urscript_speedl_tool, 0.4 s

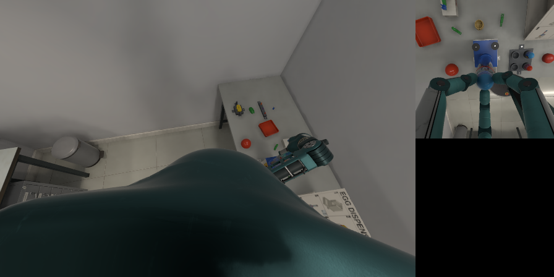R 381 656 222, 7 100 3, -39 6 -92, 26, tips 0 -23 152, 20 12 152, -16 9 151. Base. Camera 962, 0 91 42, 100 0 0

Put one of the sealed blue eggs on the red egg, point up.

speedl(in_tool([0.000, 0.000, 0.000, 0.00, 0.00, 0.00]), a=5)
rq_move(200)
set_thumb([0.000, -0.012, 0.003])
set_index([0.014, 0.010, 0.003])
set_middle([-0.009, 0.006, 0.002])
set_base([0.000, 0.000, 0.000])
